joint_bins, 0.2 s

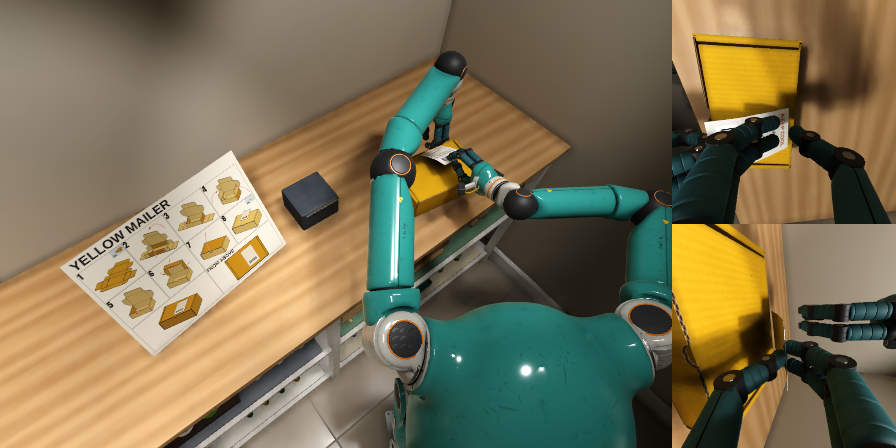R joints 106 57 -69 125 17 -68 81, 606 8 136, 86 41 -32, 28 14 95, 0, tips 0 -5 145, 12 8 146, -12 8 146. L joints 138 33 -91 39 -71 97 61, 668 72 153, 4 1 -100, 90 43 3, 9, tips 0 14 145, 12 -12 146, -12 -12 146. Torso joints 328. Base. Camera -118 344 976, 53 -1 -85, -2 -100 0

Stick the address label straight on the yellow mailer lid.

121 124 126 131 118 119 132 0 128 128 128 128 128 128 128 128 128 124 119 128 123 127 123 133 17 128 128 128 128 128 128 128 128 128 128 128 128 128
